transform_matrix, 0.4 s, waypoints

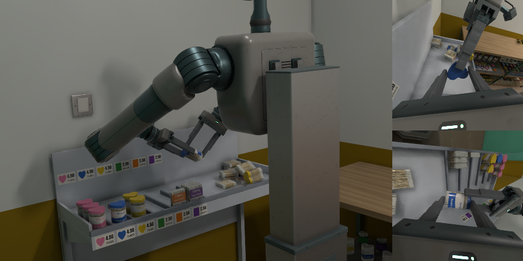R 581 -94 182, 24 58 -78, 13 77 62, 79. L 589 -57 175, -14 -82 -55, -94 -7 34, 65. Base. Camera -991 999 630, 80 -56 -19, -58 -81 -5
right matrix: -0.962 0.133 0.238 0.581 0.251 0.774 0.581 -0.094 -0.106 0.619 -0.778 0.182; gripper: 0.079
left matrix: 0.317 -0.937 -0.143 0.589 -0.567 -0.067 -0.821 -0.057 0.760 0.341 -0.553 0.175; gripper: 0.065
base: 0.000 0.000 0.000

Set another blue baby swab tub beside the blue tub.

right matrix: -0.962 0.133 0.238 0.582 0.251 0.774 0.581 -0.094 -0.107 0.619 -0.778 0.182; gripper: 0.095
left matrix: 0.319 -0.937 -0.143 0.589 -0.568 -0.068 -0.820 -0.057 0.759 0.343 -0.554 0.175; gripper: 0.058
